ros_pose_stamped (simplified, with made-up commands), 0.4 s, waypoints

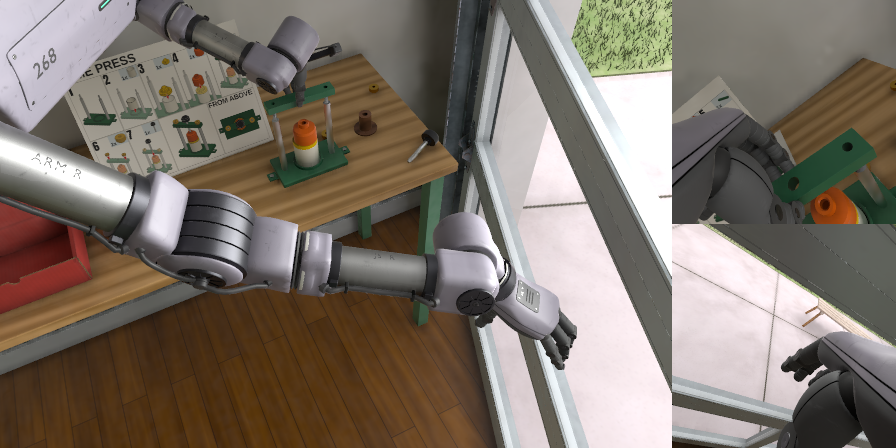R 622 24 184, 0 0 -100, 100 0 0, 96, tips 15 -12 123, 26 105 124, 5 106 125, -16 106 122, -40 102 103. L 113 468 210, 1 1 -100, 64 -77 0, 25, tips 15 -28 124, 22 -67 125, 5 -67 124, -12 -43 56, -28 -40 51. Base. Camera 518 -442 961, -23 60 -77, 96 27 -7
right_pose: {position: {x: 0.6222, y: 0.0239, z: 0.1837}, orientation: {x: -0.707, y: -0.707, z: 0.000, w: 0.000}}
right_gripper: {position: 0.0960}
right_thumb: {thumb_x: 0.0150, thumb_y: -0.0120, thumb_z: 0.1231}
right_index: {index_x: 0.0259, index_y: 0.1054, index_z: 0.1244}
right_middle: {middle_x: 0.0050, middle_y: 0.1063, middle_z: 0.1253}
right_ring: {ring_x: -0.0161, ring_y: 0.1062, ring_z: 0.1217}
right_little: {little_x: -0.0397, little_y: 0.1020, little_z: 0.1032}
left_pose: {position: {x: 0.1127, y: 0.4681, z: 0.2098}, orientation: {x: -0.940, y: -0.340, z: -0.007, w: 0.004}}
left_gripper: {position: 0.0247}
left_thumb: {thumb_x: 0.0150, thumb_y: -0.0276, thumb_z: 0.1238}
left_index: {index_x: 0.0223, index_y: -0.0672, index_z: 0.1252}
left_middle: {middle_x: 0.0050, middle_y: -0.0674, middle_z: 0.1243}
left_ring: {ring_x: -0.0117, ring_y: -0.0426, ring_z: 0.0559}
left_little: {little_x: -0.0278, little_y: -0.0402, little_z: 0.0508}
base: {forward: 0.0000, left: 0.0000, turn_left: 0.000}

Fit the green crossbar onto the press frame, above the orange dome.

right_pose: {position: {x: 0.6221, y: 0.0233, z: 0.1835}, orientation: {x: -0.707, y: -0.707, z: 0.000, w: 0.000}}
left_pose: {position: {x: 0.1125, y: 0.4676, z: 0.1853}, orientation: {x: -0.940, y: -0.341, z: -0.013, w: 0.008}}
left_gripper: {position: 0.0097}
left_thumb: {thumb_x: 0.0171, thumb_y: -0.0446, thumb_z: 0.1189}
left_index: {index_x: 0.0213, index_y: -0.0570, index_z: 0.1226}
left_middle: {middle_x: 0.0050, middle_y: -0.0598, middle_z: 0.1217}
left_ring: {ring_x: -0.0116, ring_y: -0.0426, ring_z: 0.0558}
left_little: {little_x: -0.0275, little_y: -0.0399, little_z: 0.0510}
base: {forward: -0.0001, left: 0.0000, turn_left: 0.000}
